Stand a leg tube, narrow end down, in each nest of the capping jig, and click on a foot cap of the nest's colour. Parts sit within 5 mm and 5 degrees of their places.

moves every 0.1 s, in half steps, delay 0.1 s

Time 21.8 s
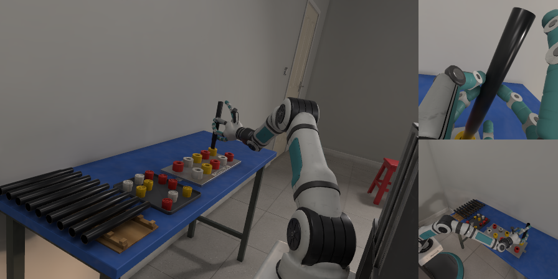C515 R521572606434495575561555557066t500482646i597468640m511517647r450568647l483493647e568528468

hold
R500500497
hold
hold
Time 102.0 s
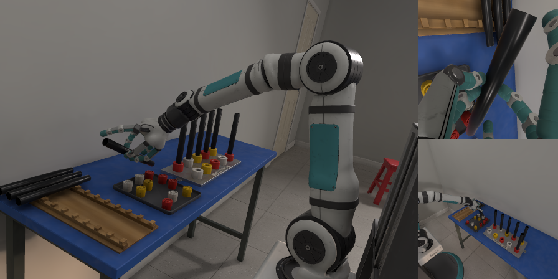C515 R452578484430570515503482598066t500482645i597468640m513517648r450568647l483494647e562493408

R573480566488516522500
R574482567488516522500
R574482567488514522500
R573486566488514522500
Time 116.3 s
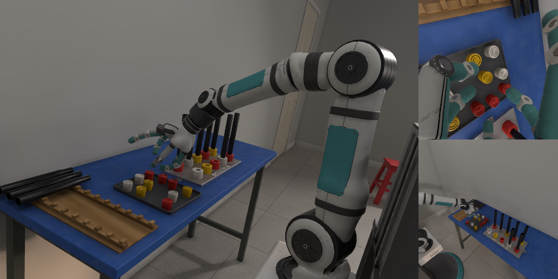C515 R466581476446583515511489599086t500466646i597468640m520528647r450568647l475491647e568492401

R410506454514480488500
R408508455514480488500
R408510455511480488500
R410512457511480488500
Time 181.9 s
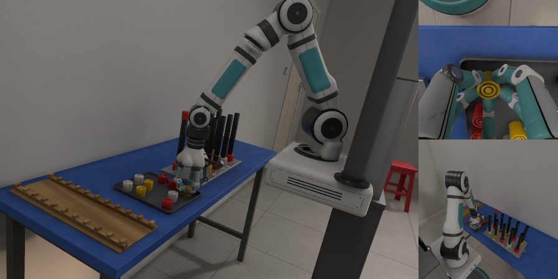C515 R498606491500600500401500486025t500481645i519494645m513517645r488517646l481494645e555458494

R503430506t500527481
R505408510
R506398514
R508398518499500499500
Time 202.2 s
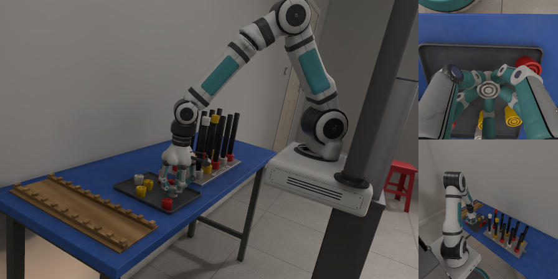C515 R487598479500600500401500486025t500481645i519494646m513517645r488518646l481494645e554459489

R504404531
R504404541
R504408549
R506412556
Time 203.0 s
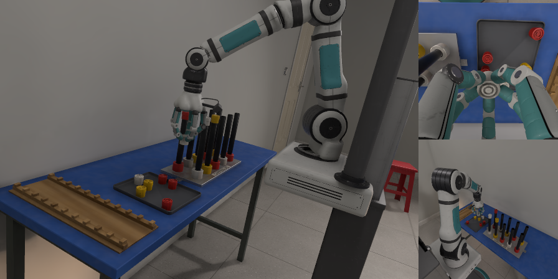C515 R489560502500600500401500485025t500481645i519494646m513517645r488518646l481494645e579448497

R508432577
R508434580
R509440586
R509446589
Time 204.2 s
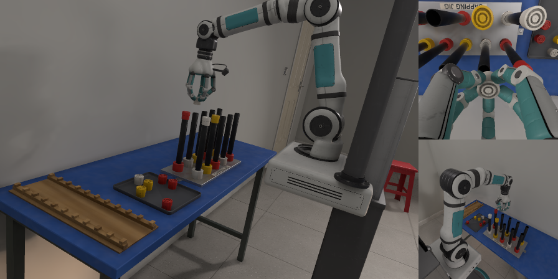C515 R494539556500600499401500485025t500481645i519494646m512517645r488517646l481493646e579449508

hold
hold
hold
R503518500
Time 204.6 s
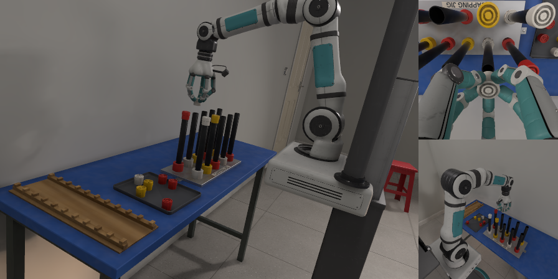C515 R494539557500600500401500485025t500481645i519494646m512517645r488517646l481493646e579449508

R503534500
R501532501
R503524500i462512468r522466467l537514468
R504518501
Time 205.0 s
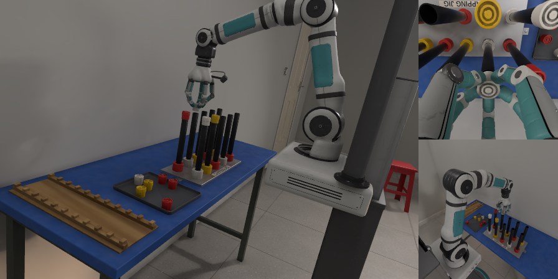C515 R494546557500600500401500485025t500481645i519494646m512517645r488517646l481493646e577450509

R504516501
R503522500
R503528500
R503532500
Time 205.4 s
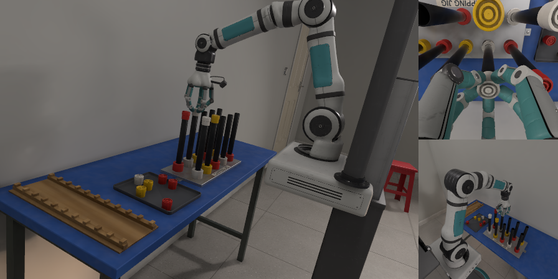C515 R494552557500600500401500485025t500481645i519494646m512517645r488517646l481494645e576450510

R503530500
R503532500m477468469r523467468l538513468
R503528500
R503514500
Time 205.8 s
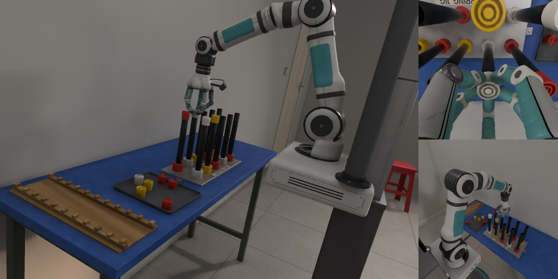C515 R494552557499600501401499485024t500481645i518494645m512517645r488517645l481493645e575450510

R503502500
R503500500
R503500500
hold
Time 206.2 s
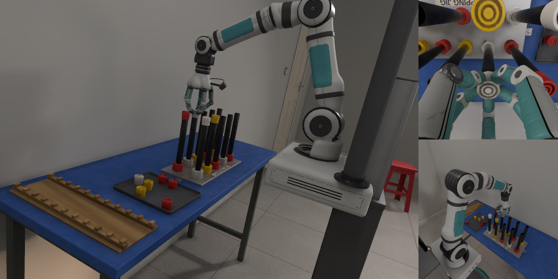C515 R494552557500600500401500486025t500481645i519494645m512517645r488517645l481493645e576450510

hold
Rt500515492i478507487m487482488r513481487l522507487
Rt500501500i499500500m500499500r500499500l501500500
Rt500499500i501500500m500501500r500501500l499500500
hold
Rt500500499i500500499m500500499r500500499l500500499
Rt500500499
Rt500497499i502499499m501501499r499501499l498499499
Rm501502500r499502500l498499500
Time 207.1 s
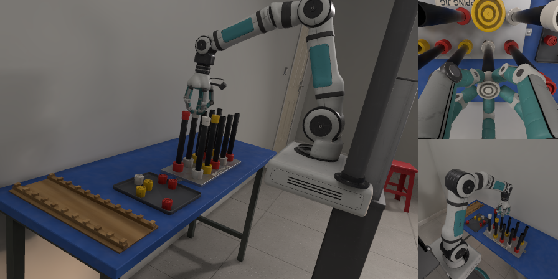C515 R494552557500600500401500485030t500478645i521493646m514519645r487520646l478493646e576450510

hold
Ri502500500r499501500l498500500
R503484500t500499501i503499501m501501501r499501501l498500501
R503462500t500498502m501501501r498501501l498500501
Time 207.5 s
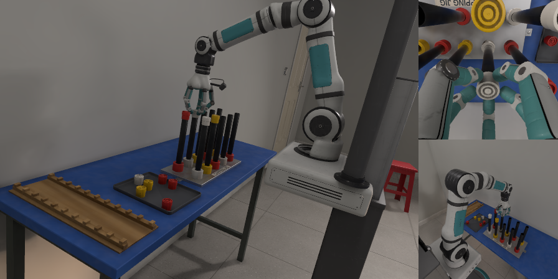C515 R494552557500600500401500485034t500475644i523492645m514520645r486521646l476492645e576450510

R501450484m501501501
R498452458t500498501
R496464429m501501500l499500500
R494478408
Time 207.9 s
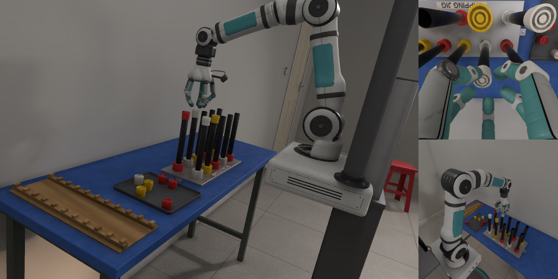C515 R493542550500600500401500486037t500473646i525492646m515521646r484522646l475492646e581448505

R492492398m501501500
R492504398
R493512400
R493516400
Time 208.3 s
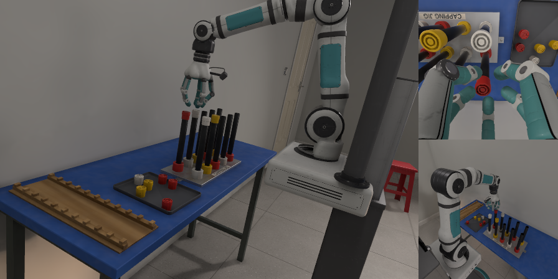C515 R491542528500600501401500486039t500473646i525492646m516522646r484522646l474492646e584447500

R492522401
R492528401
R493532403
R495536407
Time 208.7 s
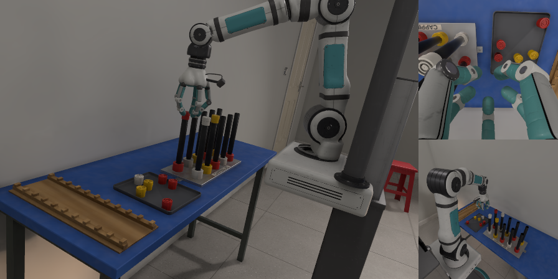C515 R489547505500600501401500486039t500473646i525492646m516522646r484522646l474492646e583447497

R495542410
R494548411
R494554414
R494560420
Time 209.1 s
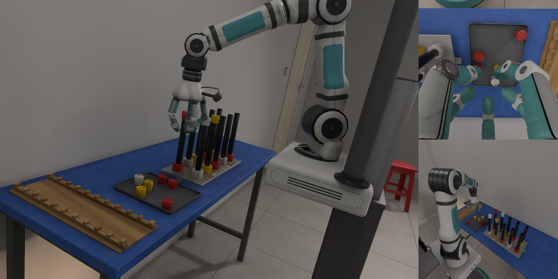C515 R487558485500600501401500486039t500473646i525492646m516522646r484522647l474492646e576449493

R495568425
R495574434
R496582445
R498590458
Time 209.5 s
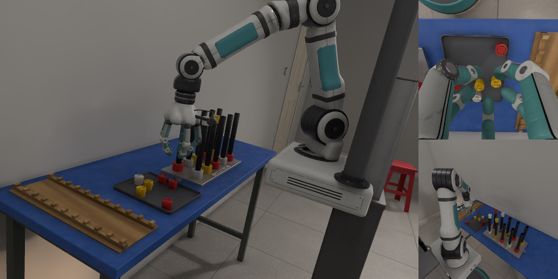C515 R485574469500600501401500486039t500473646i525492646m516522646r484522647l474492646e565453487

R500584470
R502568486
R501544496
R503516500
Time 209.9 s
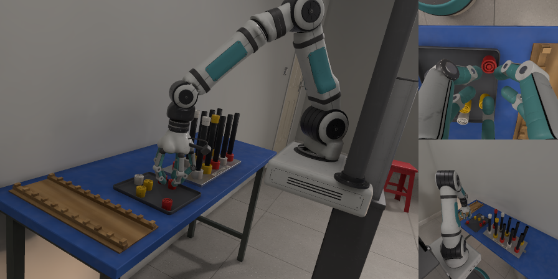C515 R485591463500600501401501486039t500473646i525492646m516522646r484522647l474492646e555459483

hold
hold
R501498501
R500512503
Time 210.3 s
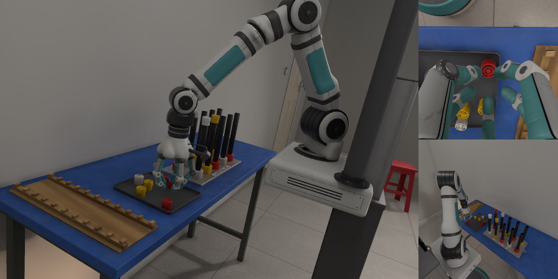C515 R485592463500600500401500486039t500473646i525492646m516522646r484522647l474492646e556459483

R499534501
R499550501
R500552503
R503542503
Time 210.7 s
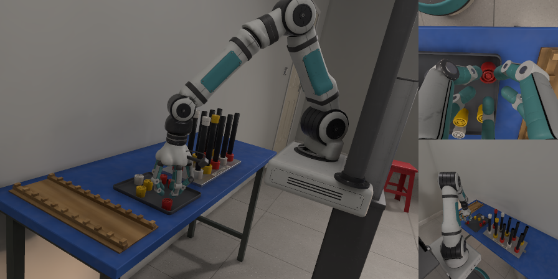C515 R484601463500600500401500486039t500473646i525492646m516522646r484522647l474492646e549463482

R504530501
R503516500
R503506500
hold
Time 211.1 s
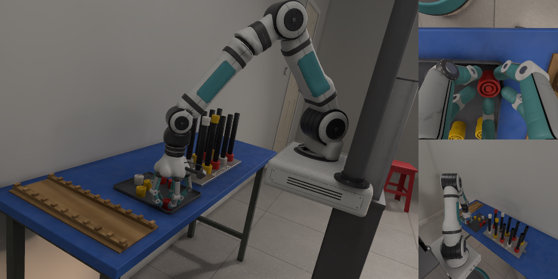C515 R484607463500600500401500486039t500473646i525492646m516522646r484522647l474492646e546465481

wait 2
Rt500503500i498501500m498498500r502497500l503501500
Rt500505500i497501500m497497500r503496500l504501500
Rm497496500l504501500
Rt500505500i496501500m498496500r503496500l505501500
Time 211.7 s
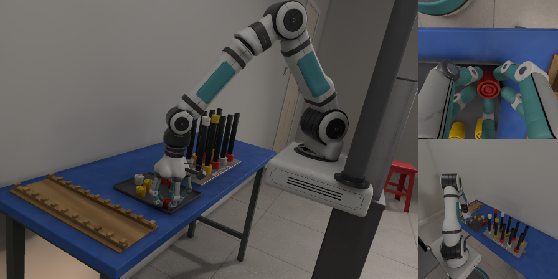C515 R484607463500600500401500486033t500476646i523492646m514521646r486520647l476493647e547465481

Rt500505500i497501501m498496500r503496500l505501500
Rt500499500i496501501m500499500r500499500l505501500
Rt500506497i493503496m495493496r505493495l507503496
Rt500518490i477508485m485479485r515479484l523508485
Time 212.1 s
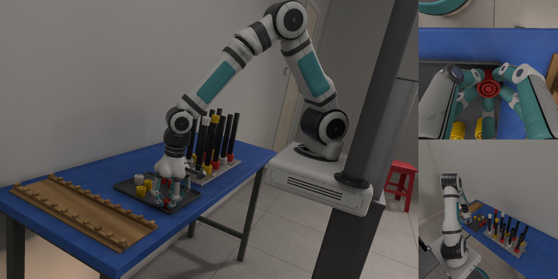C515 R484607463500600500401500486029t500477647i522493648m514519647r487518647l480493647e547465481

Rt500528482i464512471m477469472r523469471l535512471
Rt500530479i461513467m476467467r524467467l538512467
R503482503i462513468
R503458506l537512469
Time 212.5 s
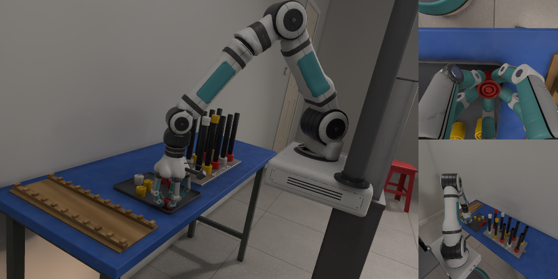C515 R484607463500600500401500486025t500480645i520493646m512518646r488516646l482494645e547464481

R505432512
R510412522t500528480m477466468
R515404535
R519406544
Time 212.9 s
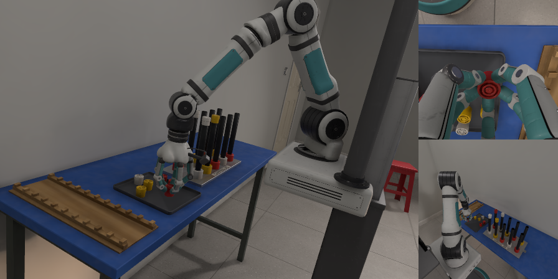C515 R486591467500600500401500485025t500481645i520493646m512518646r488516646l482494645e559456486

R521410551
R526414558
R526420564
R528426568
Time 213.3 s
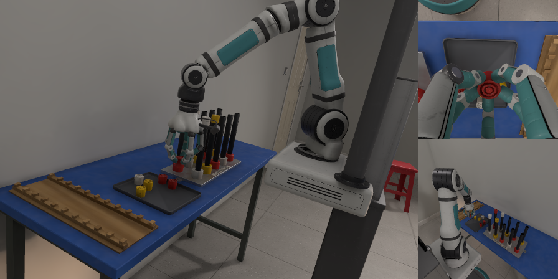C515 R490573477500600500401500485025t500481645i520493646m512518646r488516646l482494645e571451491

R529428572
R531432576
R531438579
R531442582
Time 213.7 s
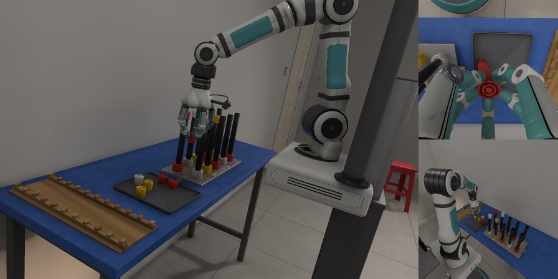C515 R497556495500600500401499485025t500481645i520493646m512518646r488516646l482494645e589446496

R533446583
R534450587
R536454589
R536458592i462513467m478466467r524468468
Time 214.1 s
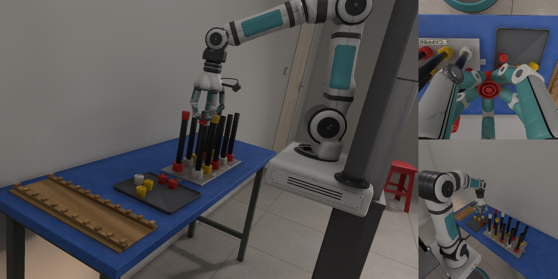C515 R504544514500600499401499485025t500481645i520493646m512518646r488516646l482494645e599446496

R536466594
R536472594
R538478596
R538486599
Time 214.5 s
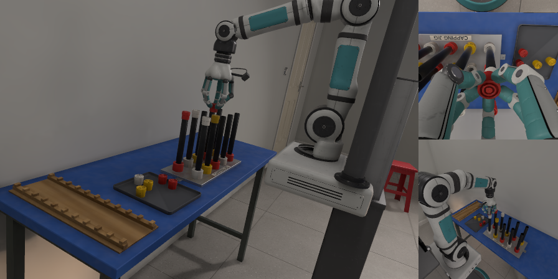C515 R512537534499600499401499485025t500481645i520493645m512518646r488516646l482494645e602446495

R538496599
R538506599
R533514589
R526520569
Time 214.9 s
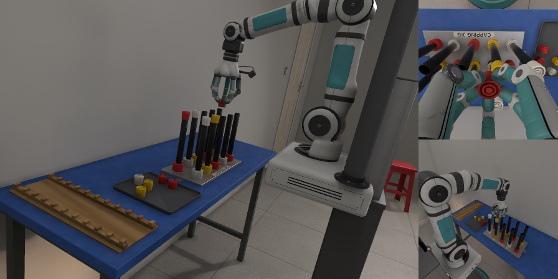C515 R520537555499600499401499485025t500481645i520493645m512518646r488516646l482494645e598446497

R518516543
R508508518t500528481m478465467l536512470
hold
hold
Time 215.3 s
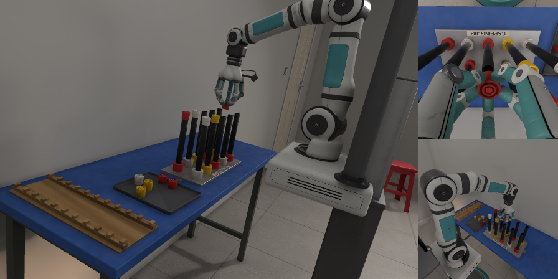C515 R523539563500600500401500485025t500481645i520493645m512518646r488516646l482494645e596446499

hold
R500498500
R500508500
R500526503
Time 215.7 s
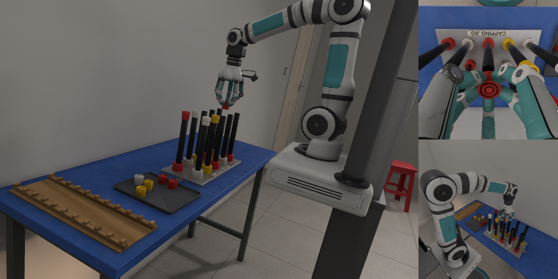C515 R523540563500600500401500485025t500481645i520493645m512517646r488517646l482494645e596446499

R499534504
R500528503
R503522500
R503518500
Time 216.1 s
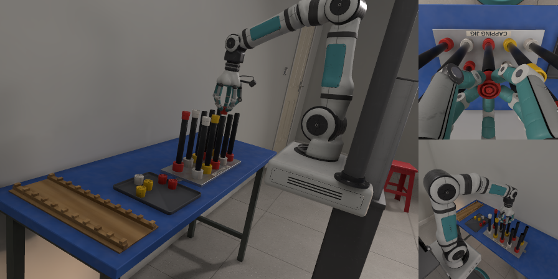C515 R522546564500600500401500485025t500481645i520493645m512517646r488517646l482494645e594446501

R503520500
R501526501
R501530501
R501532501i462514467r524468469l536511471
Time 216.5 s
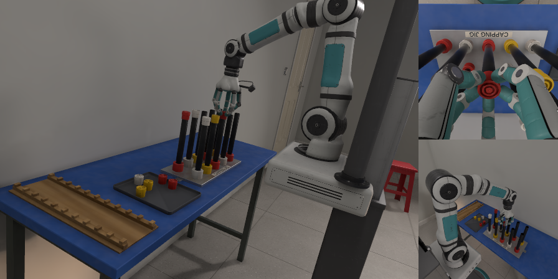C515 R523551563500600500401500485025t500481645i520493645m512517646r488517646l482494645e592446502

R504530498
R504530498i463512470m477467469r524467468l537511469
R501520499
R500506500
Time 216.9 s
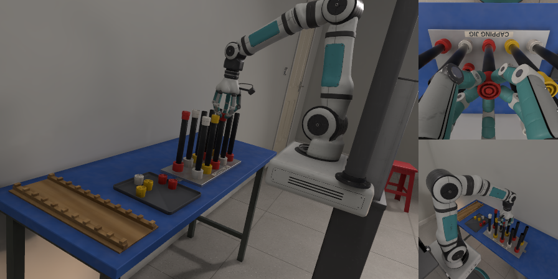C515 R523552563499600501401499485024t500481645i520493645m512518645r488517645l482494645e592446503

R501498501
R501498501
hold
hold
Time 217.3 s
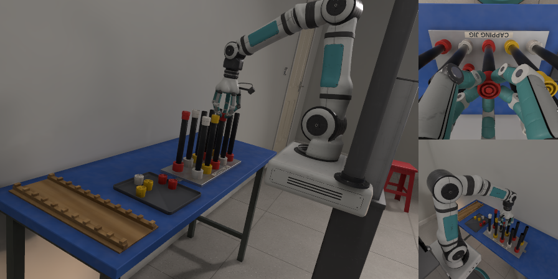C515 R522552564500600500401500485025t500481645i520493645m512518646r488516646l482494645e592446503

Rt500522486i470510479m481473478r519474478l530510478
Rt500508496i489504494m493490494r507490494l511504494
Rt500499500i499500500m500499500r500500501l500500501
Ri500500499m500501500r500501500l499500500
Ri500500499
Rt500500499i500500499m500500499r500500499l500500499
Rt500498499i502499499m501501499r499502499l498499499
Rt500497499i502499500m502502499r498502499l497499499
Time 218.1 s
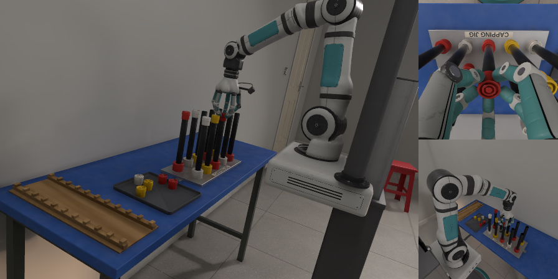C515 R522552564500600500401500485030t500477645i523492645m514520646r487519646l479493646e592446503

Rt500497500i502499500
Rm501501500r499502500l498499500
R503494500t500498501i501500501m501501501r499502501l498499501
R503476500i501500501l498499501
